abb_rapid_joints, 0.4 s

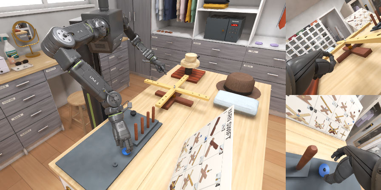R joints 31 99 -80 99 29 -33 105, 329 -617 64, 1 0 -100, 61 -80 0, 50, tips 13 8 104, 20 71 105, 5 71 105, -8 34 55, -18 33 50. L joints 13 50 -56 123 -3 -30 54, 417 72 76, 30 -34 -89, -77 47 -44, 0, tips 28 -66 79, 24 -92 102, 4 -33 54, -8 -32 49, -18 -32 46. Torso joints 841. Base. Camera 499 -1090 629, -16 83 -54, 98 18 -1
T_ROB_R: MoveAbsJ [31.3,98.8,-79.8,98.8,28.8,-32.8,104.9], vmax, fine, tool0;
T_ROB_R: g_MoveTo 50.2;
T_ROB_R: Set_thumb [12.8,8.2,104.4];
T_ROB_R: Set_index [20.3,71.0,105.4];
T_ROB_R: Set_middle [5.3,70.8,105.2];
T_ROB_R: Set_ring [-8.0,34.0,55.3];
T_ROB_R: Set_little [-18.1,33.0,50.0];
T_ROB_L: MoveAbsJ [13.0,50.0,-55.7,122.7,-2.9,-30.2,53.9], vmax, fine, tool0;
T_ROB_L: g_MoveTo 0.0;
T_ROB_L: Set_thumb [28.0,-65.6,79.2];
T_ROB_L: Set_index [24.1,-91.9,102.2];
T_ROB_L: Set_middle [4.4,-33.3,54.1];
T_ROB_L: Set_ring [-8.1,-31.6,49.3];
T_ROB_L: Set_little [-18.4,-31.6,45.6];
Set_torso [840.5];
Set_base [0.0,0.0,0.0];

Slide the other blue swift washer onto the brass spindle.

T_ROB_R: MoveAbsJ [31.0,97.9,-80.0,97.6,29.3,-32.1,104.4], vmax, fine, tool0;
T_ROB_R: g_MoveTo 50.0;
T_ROB_R: Set_thumb [12.7,8.5,104.4];
T_ROB_R: Set_index [20.3,70.9,105.3];
T_ROB_R: Set_middle [5.2,71.3,105.2];
T_ROB_R: Set_ring [-8.0,33.8,55.5];
T_ROB_R: Set_little [-17.6,32.9,49.6];
T_ROB_L: Set_thumb [28.0,-65.5,79.2];
T_ROB_L: Set_index [24.0,-92.0,102.1];
T_ROB_L: Set_middle [4.4,-33.3,54.0];
T_ROB_L: Set_ring [-8.2,-31.8,49.6];
T_ROB_L: Set_little [-18.3,-31.6,45.5];
